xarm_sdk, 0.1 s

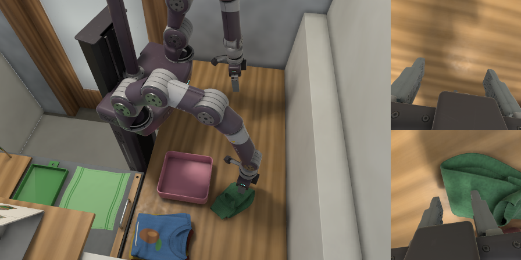R 509 -167 852, 1 0 -100, -1 -100 0, 45. L 324 236 1004, 18 3 -98, 24 -97 1, 92. Base. Camera 525 -672 1957, -23 51 -83, 91 40 -1
right.set_servo_cartesian([509.2, -166.9, 851.9, 179.8, -0.5, -0.8])
right.set_gripper_position(408)
left.set_servo_cartesian([323.6, 235.7, 1004.2, 179.4, -10.5, 13.8])
left.set_gripper_position(828)
base.move(0.0, 0.0, 0.0)

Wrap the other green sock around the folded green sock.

right.set_servo_cartesian([510.1, -166.7, 845.0, 179.8, -0.5, -0.8])
left.set_servo_cartesian([323.7, 235.6, 1004.2, 179.4, -10.5, 13.8])
base.move(-0.1, 0.0, 0.0)
